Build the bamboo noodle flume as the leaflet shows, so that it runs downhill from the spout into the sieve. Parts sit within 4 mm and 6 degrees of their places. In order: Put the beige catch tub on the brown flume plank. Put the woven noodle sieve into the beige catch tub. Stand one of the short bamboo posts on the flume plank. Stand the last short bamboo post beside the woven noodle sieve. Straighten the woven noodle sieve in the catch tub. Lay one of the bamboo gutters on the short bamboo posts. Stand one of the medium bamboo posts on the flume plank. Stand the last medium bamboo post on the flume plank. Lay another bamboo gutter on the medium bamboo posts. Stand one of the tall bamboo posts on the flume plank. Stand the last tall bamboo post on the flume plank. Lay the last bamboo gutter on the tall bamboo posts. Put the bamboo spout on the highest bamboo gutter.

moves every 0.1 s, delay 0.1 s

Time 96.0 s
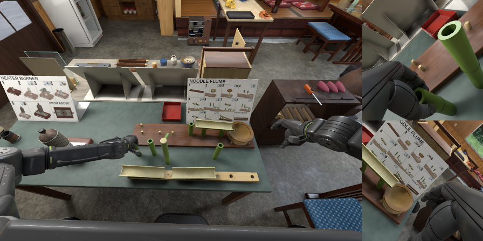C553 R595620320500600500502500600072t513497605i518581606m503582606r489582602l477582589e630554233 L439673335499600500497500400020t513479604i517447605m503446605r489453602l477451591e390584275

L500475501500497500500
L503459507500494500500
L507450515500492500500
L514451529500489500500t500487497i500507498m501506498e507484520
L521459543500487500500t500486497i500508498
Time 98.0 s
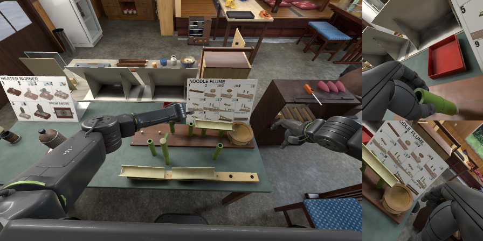C553 R594620320500600500501500600072t513497605i518581606m503582606r489582602l477582589e629554233 L487660368499600497548498412019t513479605i517447605m503446605r489453602l477451591e443589302

hold
hold
L499499500
L499499500499500501500
L499501500
L499503499
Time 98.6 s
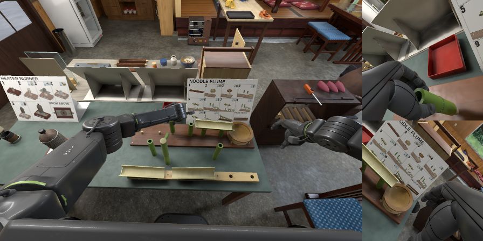C553 R595620320500600500502500600072t513497605i518581606m503582606r489582602l477582589e630554233 L487660368498600497548498412019t513479605i517447605m503446605r489453602l477451591e444589302

L499505499499500500500
L499506499
L499507499
L499507499
L499507498
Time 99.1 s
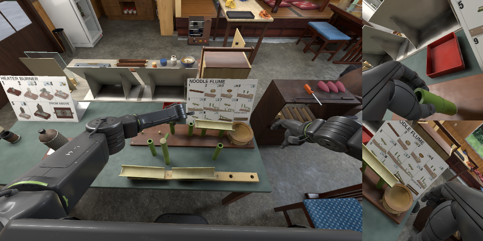C553 R595620320500600500502500600072t513497605i518581606m503582606r489582602l477582589e630554233 L487663368498600496548497412019t513479605i517447605m503446605r489453602l477451591e446590302

L499507498
L499507498
L499507499
L499507499
L499507499
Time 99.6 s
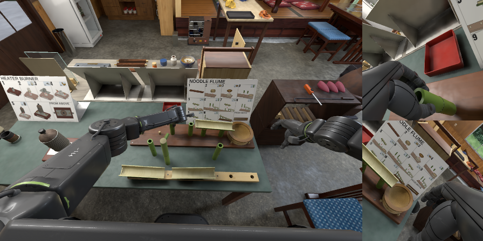C553 R595620320500600500502500600072t513497605i518581606m503582606r489582602l477582589e630554233 L487666368498600496548497412019t513479605i517447605m503446605r489453602l477451591e447591301

L499507499
L499506499
L499504499
hold
hold
